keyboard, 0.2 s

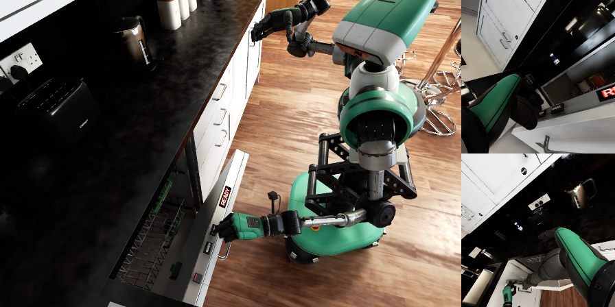R 129 397 850, -36 31 -88, -92 3 38, 96, tips 15 -12 123, 21 106 124, 4 106 125, -13 107 122, -28 104 102. L -40 768 368, -80 59 -10, 59 80 7, 0, tips 21 -44 80, 17 -48 125, 6 -44 75, -10 -40 66, -22 -39 59. Camera 1610, 0 75 66, 100 0 0

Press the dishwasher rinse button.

L> a1 f11 w10
